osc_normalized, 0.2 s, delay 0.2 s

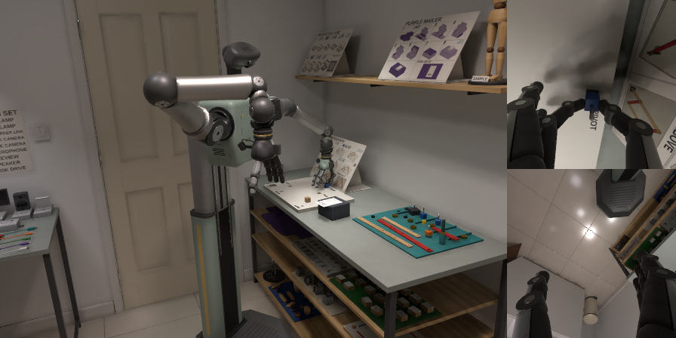R 378 -346 405, 0 -1 -100, 0 100 -1, 126, tips 0 -75 145, 23 74 147, 0 74 147, -23 74 147. L 144 757 52, 1 -1 -100, 60 80 0, 16, tips 0 18 144, 23 -78 145, 0 -15 146, -23 -78 145. Base. Camera 1006 -1402 800, -51 81 -27, 85 52 -5

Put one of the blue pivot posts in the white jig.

[-0.002, -0.003, 0.000, 0.000, 0.000, 0.000, -1.00, 0.000, 0.000, 0.000, 0.000, 0.000, 0.000, 0.000, 0.000, 0.000, 0.000, 0.000, 0.000, 0.000, -0.003, -0.015, 0.000, 0.000, 0.000, 0.98, 0.000, 0.000, 0.000, 0.000, 0.000, 0.000, 0.000, 0.000, 0.000, 0.000, 0.000, 0.000, 0.000, 0.000, 0.000]
